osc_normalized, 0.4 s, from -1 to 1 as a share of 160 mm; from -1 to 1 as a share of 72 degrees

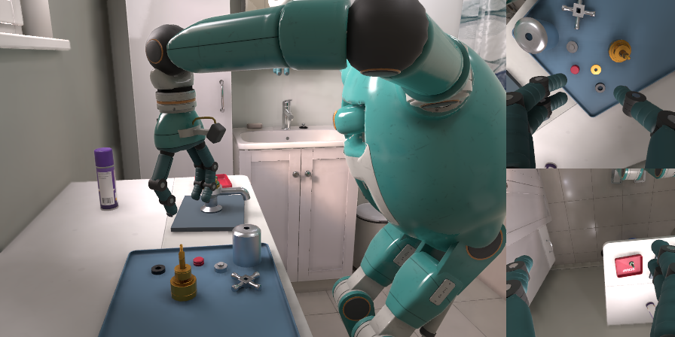R 275 -343 329, 0 0 -100, 0 100 0, 126, tips 0 -75 146, 12 74 147, -12 74 147. L 525 311 147, -4 -2 -100, 63 78 -5, 51, tips 0 35 145, 12 -34 147, -12 -34 146. Base. Camera 469 931 374, -8 -96 -28, -100 9 0

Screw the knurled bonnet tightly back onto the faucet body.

[0.000, 0.000, 0.000, 0.000, 0.000, 0.000, -1.00, 0.000, 0.000, 0.000, 0.000, 0.000, 0.000, 0.000, 0.000, 0.000, 0.026, 0.307, -0.127, 0.011, -0.025, -0.025, 0.19, 0.000, 0.000, 0.000, 0.000, 0.000, 0.000, 0.000, 0.000, 0.000, 0.000, 0.000, 0.000]
